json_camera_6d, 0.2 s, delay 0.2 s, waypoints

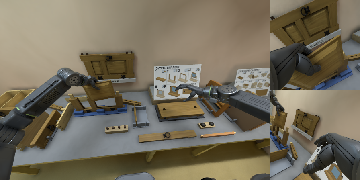R 287 32 565, -56 52 65, -46 -84 28, 71, tips 13 -2 105, 18 81 105, 3 81 105, -11 81 102, -23 80 90. L -243 -15 602, 34 66 67, 10 68 -72, 7, tips 13 -28 104, 17 -48 105, 4 -47 105, -10 -46 102, -23 -45 92. Base. Head -5 43. Camera 715, 0 -73 -68
{"right": {"position": [0.287, 0.032, 0.565], "rotation": [-0.691, 0.140, -0.709, -0.460, -0.842, 0.281], "gripper": 0.071, "thumb": [0.013, -0.002, 0.105], "index": [0.018, 0.081, 0.105], "middle": [0.003, 0.081, 0.105], "ring": [-0.011, 0.081, 0.102], "little": [-0.023, 0.080, 0.090]}, "left": {"position": [-0.243, -0.015, 0.602], "rotation": [0.935, -0.312, -0.171, 0.095, 0.682, -0.725], "gripper": 0.007, "thumb": [0.013, -0.028, 0.104], "index": [0.017, -0.048, 0.105], "middle": [0.004, -0.047, 0.105], "ring": [-0.010, -0.046, 0.102], "little": [-0.023, -0.045, 0.092]}, "base": [0.000, 0.000, 0.000], "head": [-0.091, 0.751]}

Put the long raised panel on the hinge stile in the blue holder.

{"right": {"position": [0.288, 0.032, 0.564], "rotation": [-0.690, 0.144, -0.709, -0.460, -0.844, 0.276], "gripper": 0.072, "thumb": [0.012, -0.003, 0.105], "index": [0.018, 0.082, 0.105], "middle": [0.003, 0.081, 0.105], "ring": [-0.011, 0.082, 0.102], "little": [-0.024, 0.082, 0.089]}, "left": {"position": [-0.243, -0.022, 0.612], "rotation": [0.960, -0.197, -0.200, 0.005, 0.726, -0.688], "gripper": 0.000, "thumb": [0.011, -0.042, 0.099], "index": [0.017, -0.039, 0.102], "middle": [0.004, -0.043, 0.103], "ring": [-0.010, -0.045, 0.102], "little": [-0.023, -0.045, 0.092]}, "base": [0.000, 0.000, 0.000], "head": [-0.090, 0.751]}
